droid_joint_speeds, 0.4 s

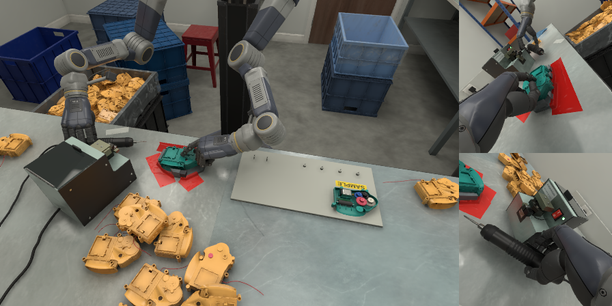R joints 51 33 -41 76 49 -64 -43, 577 -309 53, 15 4 -99, 88 46 15, 38, tips 16 21 124, 21 75 125, 4 73 126, -13 72 121, -28 71 109. L joints -28 46 65 53 16 -92 -104, 552 24 19, 7 -36 -93, -17 91 -37, 0, tips 32 -78 95, 29 -110 122, 5 -40 64, -10 -37 59, -22 -37 54. Torso joints 565. Base. Camera 1067 217 611, -69 -15 -71, -22 98 0

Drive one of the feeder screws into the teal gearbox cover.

[0.08, -0.04, -0.13, 0.48, -0.17, 0.01, -0.05, 0.76, 0.000, 0.000, 0.000, 0.000, 0.000, 0.000, 0.000, 0.000, 0.000, 0.000, 0.000, 0.000, 0.000, 0.000, 0.000, 0.00, 0.00, 0.00, 0.00, 0.00, 0.00, 0.00, 1.00, 0.000, 0.000, 0.000, 0.000, 0.000, 0.000, 0.000, 0.000, 0.000, 0.000, 0.000, 0.000, 0.000, 0.000, 0.000, 0.001, 0.000, 0.000, 0.000]
